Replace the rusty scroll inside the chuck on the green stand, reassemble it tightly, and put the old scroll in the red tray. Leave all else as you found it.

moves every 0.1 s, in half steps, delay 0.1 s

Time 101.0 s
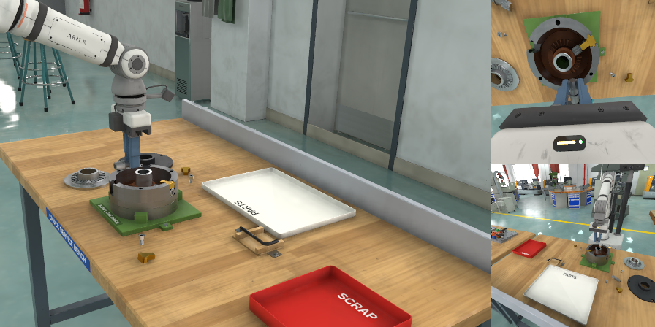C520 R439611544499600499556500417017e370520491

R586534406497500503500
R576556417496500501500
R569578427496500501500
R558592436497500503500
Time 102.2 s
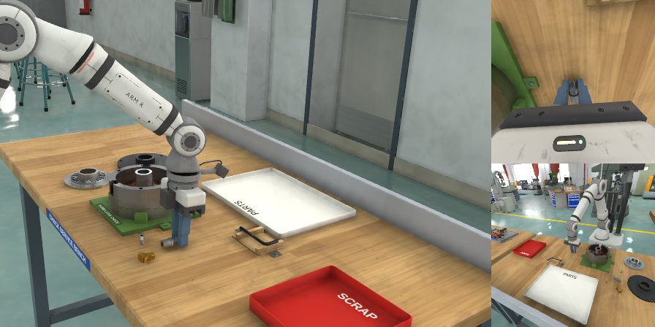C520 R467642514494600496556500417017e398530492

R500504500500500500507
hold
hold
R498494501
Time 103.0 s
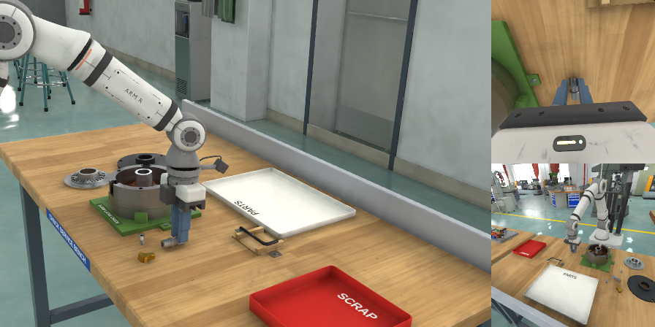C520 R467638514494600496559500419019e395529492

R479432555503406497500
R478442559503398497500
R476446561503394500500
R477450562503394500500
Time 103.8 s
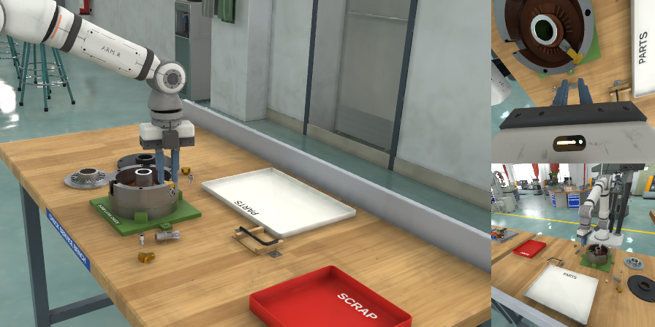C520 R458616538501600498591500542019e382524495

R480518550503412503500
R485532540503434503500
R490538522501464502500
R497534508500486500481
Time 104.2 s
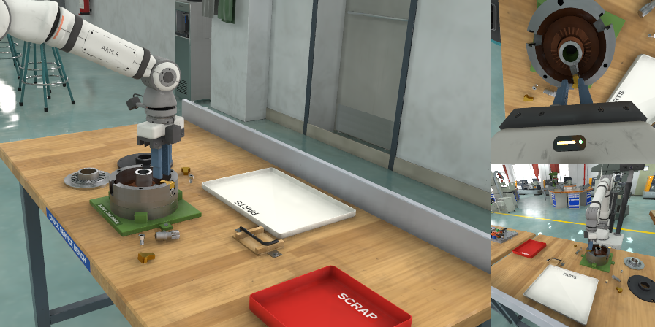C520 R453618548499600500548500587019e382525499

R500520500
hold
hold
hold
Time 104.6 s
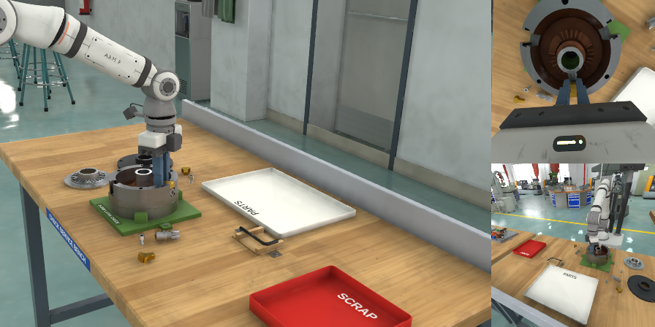C520 R453623549499600500543501590011e384526500

hold
R499482498
R502466496
R509452486
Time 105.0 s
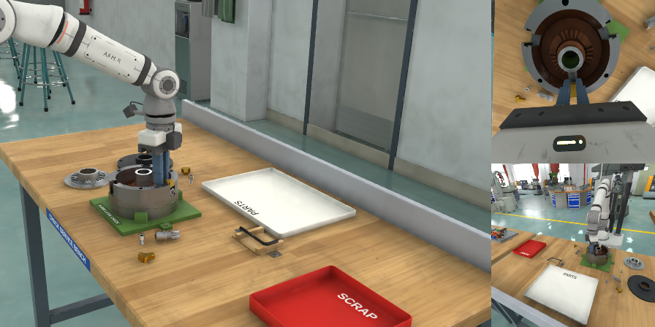C520 R453621549500600500543500590011e383526500

R521452469499500496500
R541468440496500493500
R555496414494500490500
R566528405494500490500
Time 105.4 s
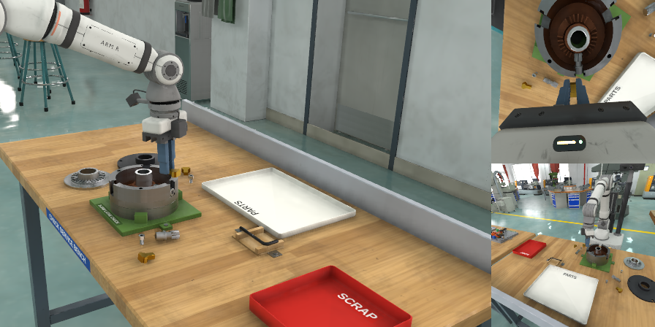C520 R459613540503600499543500590011e381524496

R561550409494500490500
R557566416494500490500
R555574420494500490500
R549574431495500491500
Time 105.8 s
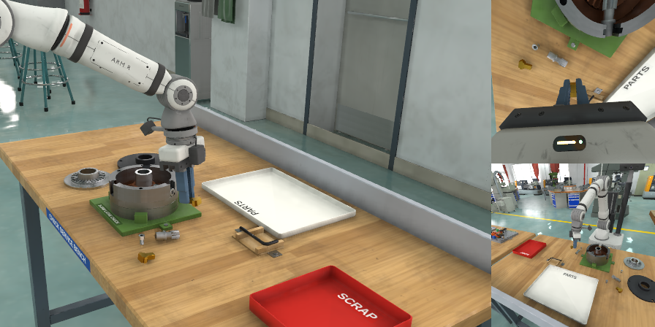C520 R471624522510599495543501590011e387526492

R541572443496500493500
R525564465498498494500
R509554486
R500536497
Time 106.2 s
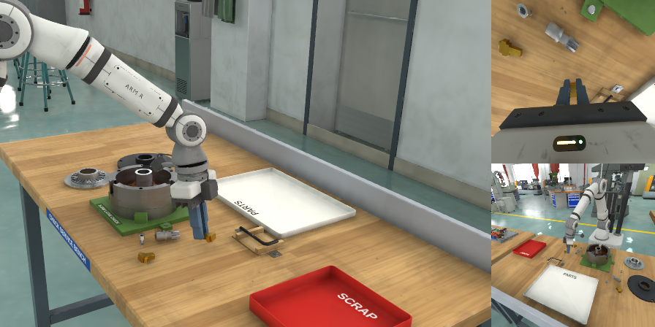C520 R479638512514599493542501591011e396529491

R500522500
R500510500
hold
hold
R498504501500500500510
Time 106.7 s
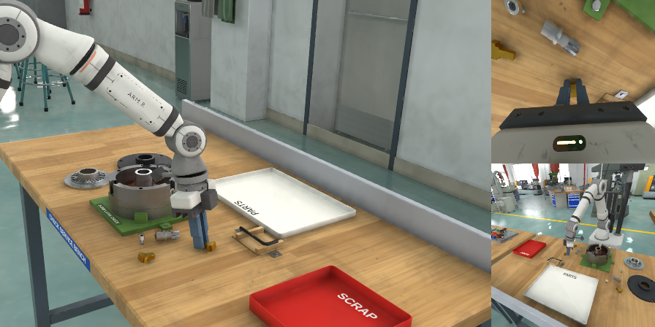C520 R479642512515599493542500591011e398531492

R498504501500500500508
hold
hold
hold
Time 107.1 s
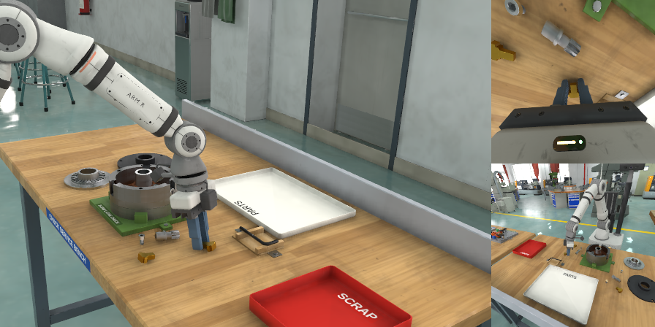C520 R479642512515599493542500591019e398531492

R500502500
R500490500
R498468501
R489444515501500502508
R472430538501502504500
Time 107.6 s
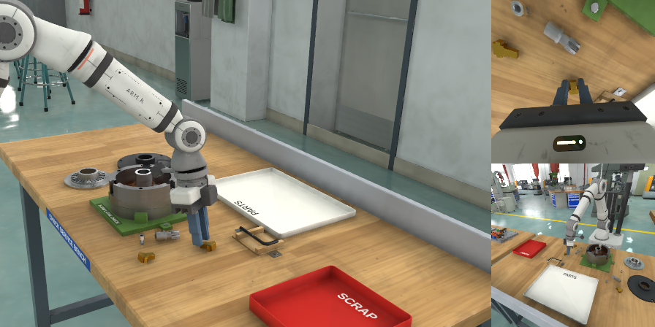C520 R478638512515599493542500591019e397530492

R456426562504502507500
R445428577505500509500
R439432582505500509500
R435436586506500510500
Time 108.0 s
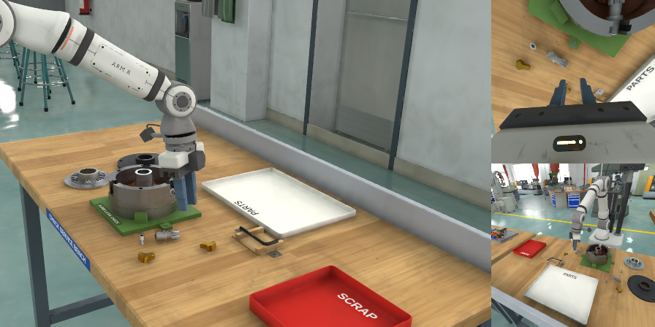C520 R469623525510599495543500590027e388526493

R433446591505500512500
R431458595505500512500
R439486585506500510500
R455518561507500508500
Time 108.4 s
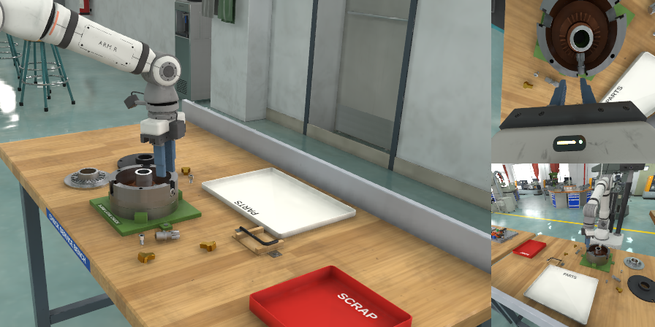C520 R455613544503600498543501590027e381524496

R474546534
R491562514
R498560504
R500548500
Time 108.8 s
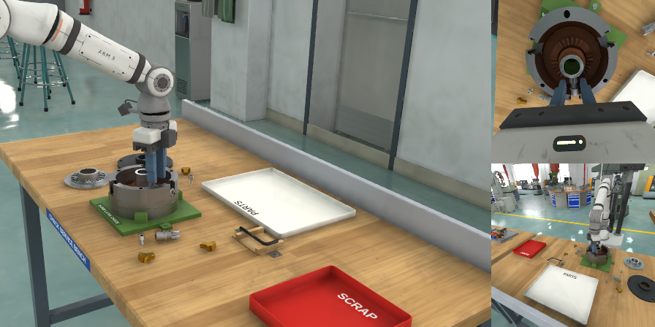C520 R450623550500600500543500590027e381525499

R500530500500500500473
hold
hold
hold
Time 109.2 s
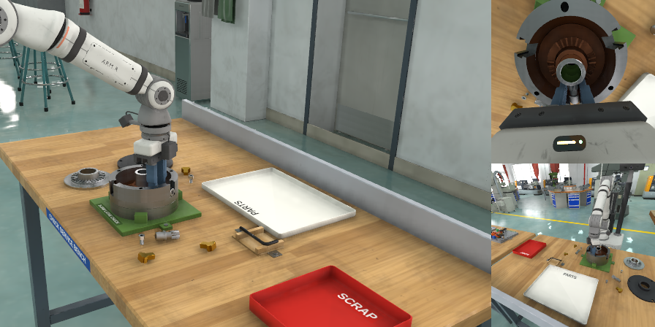C520 R450628550500600500543500590019e384526501

hold
hold
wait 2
R500484500
R500468500
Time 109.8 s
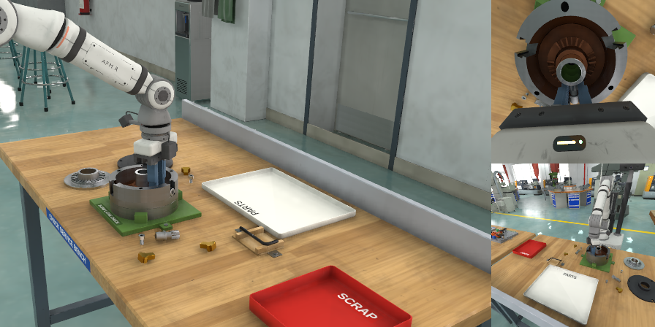C520 R450628550500600500543500590017e384526501

R499456498
R500452500
R502444499
R508438493
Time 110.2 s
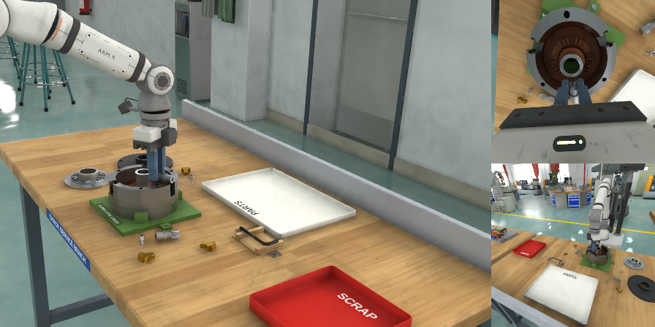C520 R450619550500600500543500590017e381525499

R539456471499500498500
R571486451496500495500
R590520439496500493500
R586542441496500493500
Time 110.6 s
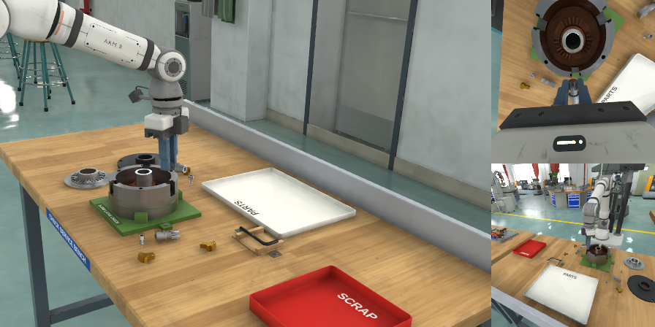C520 R460612544502600499543500590017e382525497

R574568448498500494500
R562588456498500494500
R548592466498500494500
R534584475
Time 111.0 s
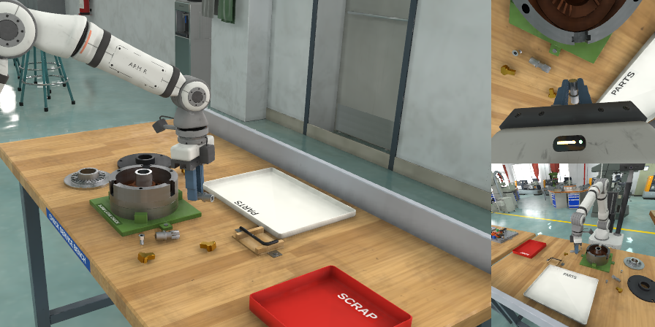C520 R475627534506600497543500590017e394530498

R519568489
R507552496
R500534500
R499520498
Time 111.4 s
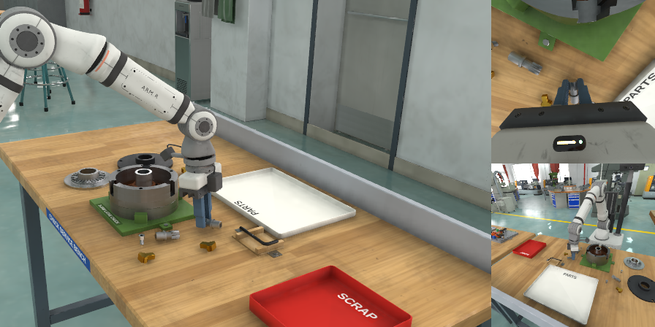C520 R478641531507600497543500590017e401534499

R500508500
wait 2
R500504500500500500510
R500504500500500500507
hold
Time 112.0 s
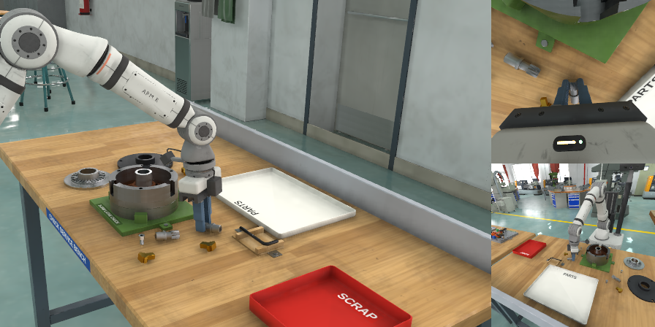C520 R479642531507600497543500590017e402535500

hold
R499486498
R497462500
R488434508500500500540
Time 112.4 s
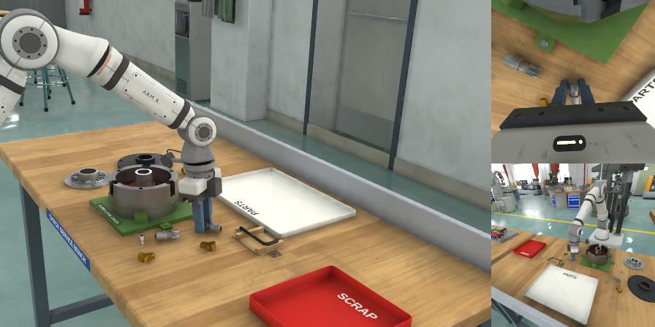C520 R478642531507600497543500590024e402535500

R469412519500498500540
R448400532500498503540
R432400544501496504533
R419418553502496506500
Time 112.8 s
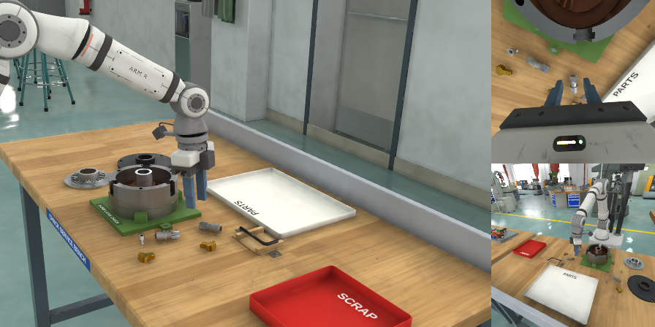C520 R473625535507600497542500591044e393529498

R405440562504496507500
R398460565504496507500
R395472568504494507500
R413498555502496506500
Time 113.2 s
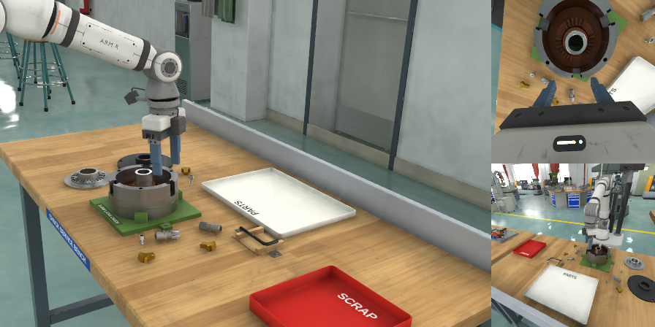C520 R454611547503600499539500592068e380524496

R448538532501498504500
R482570513
R497578505
R498566501
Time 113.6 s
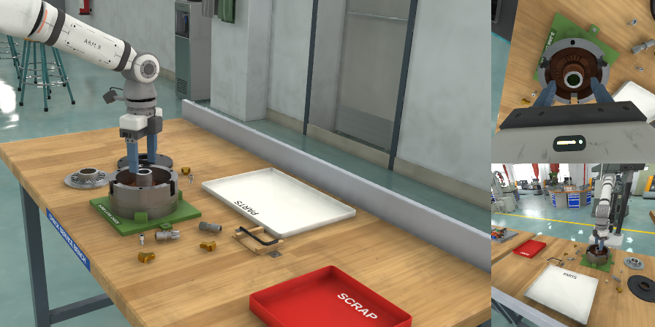C520 R441617554500600500537500593068e376523498

R500550500
R500532500500500500460
R500514500500500500460
R500502500500500500460
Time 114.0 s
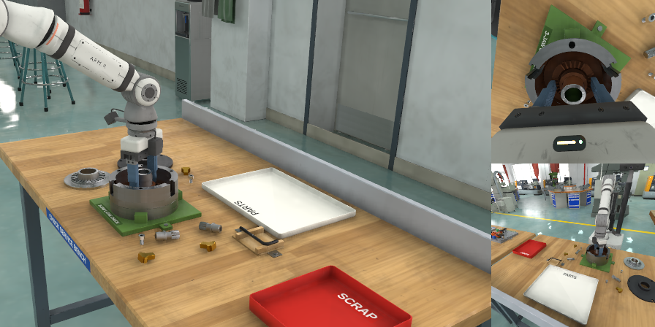C520 R441628555500600500538500593067e380525501

R500498500500500500460
R500498500500500500490
R500498500500500500490
R500498500500500500490
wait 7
R500496500
hold
hold
R500478500
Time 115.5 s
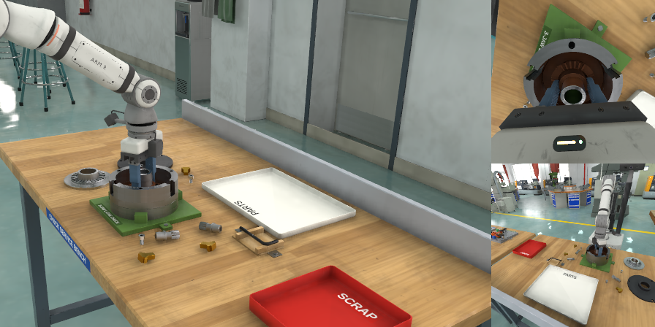C520 R441629555500600500538500593053e380525501

R502460499
R502446499
R499440498
R500442500
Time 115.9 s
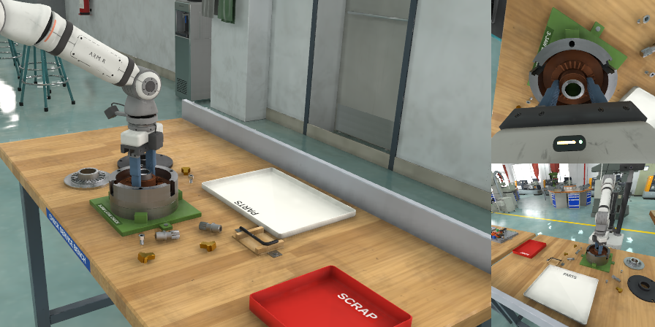C520 R441623554499600500537500593053e378524500

R500442500
R502442496
R508442491500502500500
R526460469500508500500
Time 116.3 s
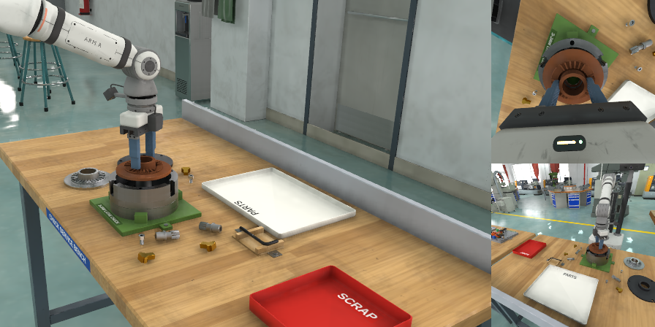C520 R442612554499600500537500593053e375523497

R548484445500514500500
R568498419500518500500
R577502406500520500500
R580502400499522498500
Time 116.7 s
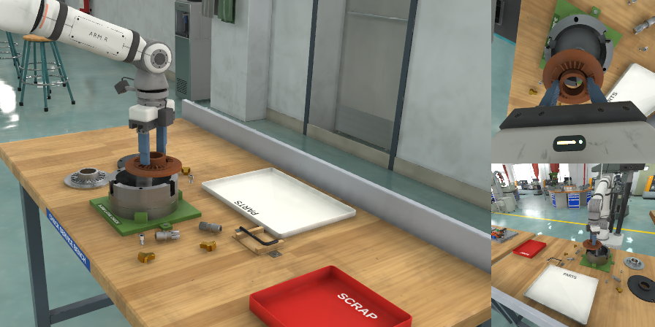C520 R451608544499600500545500589053e377523494

R583504401499524498500
R583506401499524498500
R583510401500524500500
R583514401500522500500
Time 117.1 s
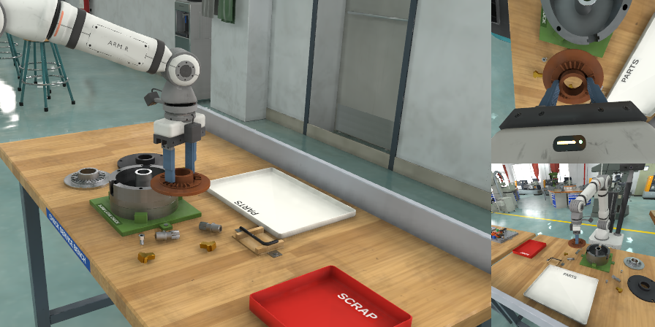C520 R468610524499600500560500580053e386525490

R583518401499522498500
R583520401499524498500
R583520403499524498500
R583518403500524500500
